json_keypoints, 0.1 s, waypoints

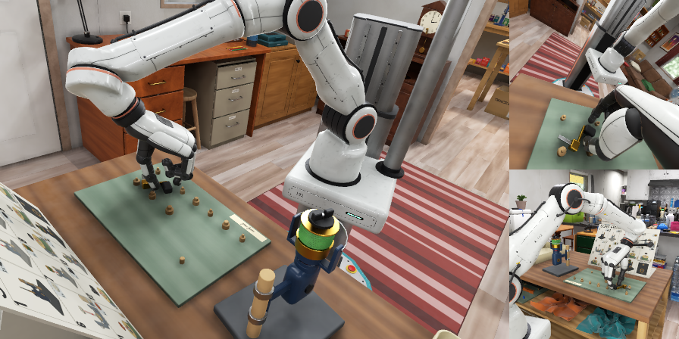R 471 -315 36, 1 0 -100, -76 65 -1, 16, tips 21 40 177, 30 92 178, 2 62 106, -14 58 94, -30 56 85. Base. Camera 1015 96 520, -79 -30 -53, -43 89 15
{"arm": {"points": [469.9, -315.4, 155.5, 484.6, -326.6, 35.6, 457.6, -303.6, 35.4], "thumb": [21.2, 40.3, 176.6], "index": [30.1, 92.2, 178.3], "middle": [1.8, 62.0, 105.5], "ring": [-14.0, 57.5, 93.9], "little": [-30.3, 55.8, 85.0]}, "base": [0.0, 0.0, 0.000]}

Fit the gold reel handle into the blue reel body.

{"arm": {"points": [468.6, -315.2, 149.9, 483.7, -326.3, 30.1, 457.2, -303.8, 29.7], "thumb": [21.3, 40.3, 177.1], "index": [28.7, 92.6, 178.4], "middle": [1.5, 62.1, 105.7], "ring": [-13.9, 57.4, 93.4], "little": [-30.0, 55.9, 85.0]}, "base": [-0.1, 0.0, 0.000]}
